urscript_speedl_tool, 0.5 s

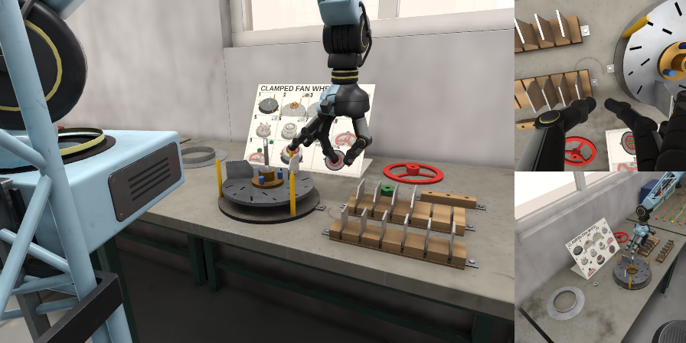R 192 266 787, -1 100 1, -76 -2 65, 14, tips 0 -19 175, 30 125 157, 0 18 178, -30 120 162. Base. Camera 400, -2 35 94, 100 6 0

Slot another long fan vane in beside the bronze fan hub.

speedl(in_tool([-0.007, -0.084, 0.102, 0.01, -0.01, -0.32]), a=5)
rq_move(232)
set_thumb([0.000, 0.000, 0.000])
set_index([0.000, 0.000, 0.000])
set_middle([0.000, 0.000, 0.000])
set_ring([0.000, 0.000, 0.000])
set_base([0.000, 0.000, 0.000])
